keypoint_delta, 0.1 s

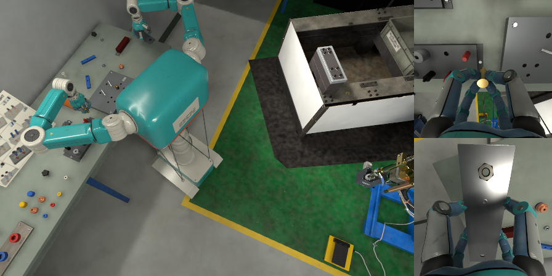R -418 1158 1203, 1 100 -1, -99 1 -11, 53, tips 0 -35 123, 34 0 122, 0 32 122, -31 0 122. L -691 1170 685, 1 100 0, -36 0 93, 15, tips 0 13 122, 14 0 122, 0 -15 122, -14 0 122. Base. Camera 1298, -1 92 40, 100 1 0

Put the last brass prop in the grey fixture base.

R500500500485500498516499502t500505499i494497499m503497499r502497500 L535500557506500487495500514t500489494i483500490m500516491r516500491 B500500500
